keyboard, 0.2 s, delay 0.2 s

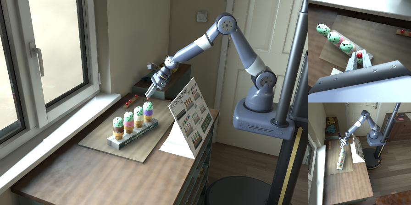R -19 689 1510, -57 82 -11, -19 -1 98, 18. Base. Camera 900, 1 44 90, 100 -2 0

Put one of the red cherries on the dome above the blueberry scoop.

> f1 x2
